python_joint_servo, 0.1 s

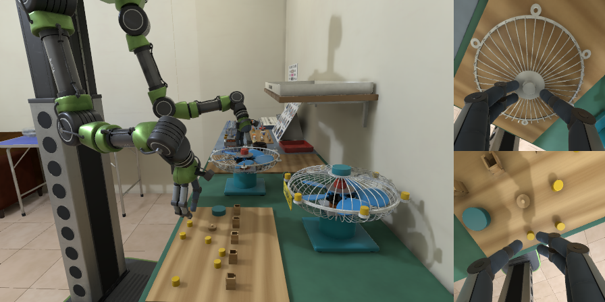R joints 17 4 93 40 -99 89, 483 -268 58, 0 0 -100, -17 -98 0, 21, tips 0 -20 145, 12 19 147, -12 19 147. L joints 24 8 91 38 -87 108, 524 344 80, 0 0 -100, 64 -76 0, 33, tips 0 25 146, 12 -24 146, -12 -25 147. Torso joints 713. Base. Camera 764 -911 407, -24 94 -25, 97 24 -3
right.servo_j([0.292, 0.063, 1.616, 0.703, -1.729, 1.550])
right.gripper.move(0.021)
right.move_thumb(0.000, -0.020, 0.145)
right.move_index(0.012, 0.019, 0.147)
right.move_middle(-0.012, 0.019, 0.147)
left.servo_j([0.420, 0.142, 1.583, 0.669, -1.512, 1.886])
left.gripper.move(0.033)
left.move_thumb(0.000, 0.025, 0.146)
left.move_index(0.012, -0.024, 0.146)
left.move_middle(-0.012, -0.025, 0.147)
torso.move(0.713)
base.move(0.000, 0.000, 0.000)

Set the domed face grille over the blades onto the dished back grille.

right.move_index(0.012, 0.018, 0.147)
left.servo_j([0.419, 0.142, 1.546, 0.671, -1.481, 1.861])
left.move_index(0.012, -0.025, 0.146)
